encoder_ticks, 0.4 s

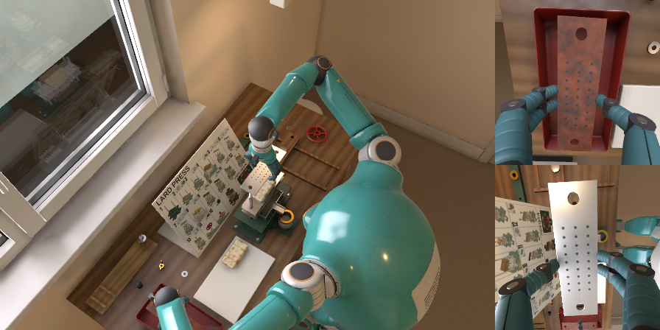R joints 127 54 -74 116 -68 94 91, 383 -61 304, 0 -7 -100, -100 0 0, 52, tips 0 -34 145, 12 35 146, -12 35 146. L joints 92 105 -98 116 -92 53 -57, 395 440 69, 7 0 -100, -1 -100 0, 52, tips 0 35 145, 12 -34 146, -12 -35 146. Torso joints 408. Base. Camera -7 602 1511, 31 -45 -84, -84 -55 -1
3490,2657,1207,3368,1272,3121,3088,52,0,-34,145,12,35,146,-12,35,146,3091,3239,934,3373,998,2647,1398,52,0,35,145,12,-34,146,-12,-35,146,408,0,0,2048

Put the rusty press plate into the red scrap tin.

3453,2641,1181,3385,1230,3098,3096,37,0,-10,138,12,15,142,-12,15,142,3083,3194,859,3358,934,2567,1467,37,0,10,138,12,-15,142,-12,-15,142,409,0,0,2048
